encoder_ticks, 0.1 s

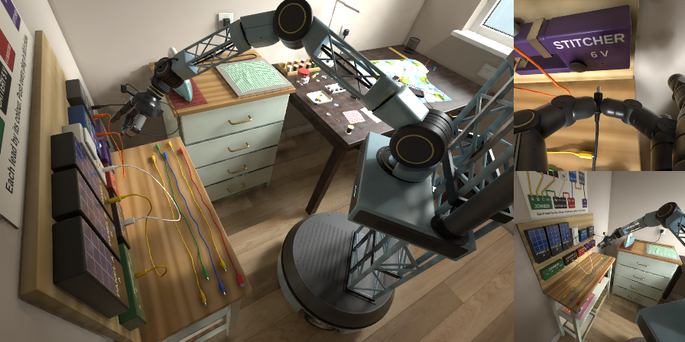R joints 18 67 36 67 -154 -35 -162, 1004 194 865, 34 70 -63, 76 -60 -25, 4, tips 0 -16 158, 30 94 177, 0 11 161, -30 94 176. Torso joints 447. Base. Camera 335 702 1519, 18 -64 -75, -92 -37 10
2254,2808,2461,2805,293,1649,205,4,0,-16,158,30,94,177,0,11,161,-30,94,176,447,0,0,2048

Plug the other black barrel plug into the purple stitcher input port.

2251,2809,2459,2801,293,1647,207,0,0,-9,154,30,94,177,0,0,154,-30,94,177,447,0,0,2048
